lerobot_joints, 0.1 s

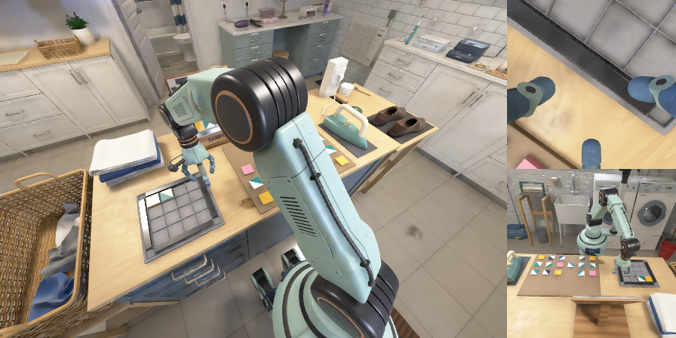R joints -18 30 84 1 71 15, 454 165 69, -25 -1 -97, 97 4 -25, 66, tips 0 -41 146, 36 21 146, -36 20 147. Torso joints 222. Base. Camera 41 175 601, 53 -29 -79, -48 -88 0
{"j1.pos": -17.7, "j2.pos": 30.1, "j3.pos": 83.5, "j4.pos": 0.9, "j5.pos": 71.1, "j6.pos": 14.8, "grip.pos": 47, "thumb_x.pos": 0.0, "thumb_y.pos": -41.0, "thumb_z.pos": 146.5, "index_x.pos": 35.8, "index_y.pos": 20.8, "index_z.pos": 146.4, "middle_x.pos": -35.7, "middle_y.pos": 20.5, "middle_z.pos": 146.5, "t1.pos": 221.5, "forward.pos": 0.0, "left.pos": 0.0, "turn_left.pos": 0.0}

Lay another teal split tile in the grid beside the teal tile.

{"j1.pos": -12.1, "j2.pos": 27.2, "j3.pos": 88.5, "j4.pos": -0.1, "j5.pos": 69.5, "j6.pos": 9.1, "grip.pos": 47, "thumb_x.pos": 0.0, "thumb_y.pos": -40.8, "thumb_z.pos": 146.4, "index_x.pos": 36.2, "index_y.pos": 21.1, "index_z.pos": 146.3, "middle_x.pos": -36.4, "middle_y.pos": 20.5, "middle_z.pos": 146.7, "t1.pos": 221.5, "forward.pos": 0.0, "left.pos": 0.0, "turn_left.pos": 0.0}
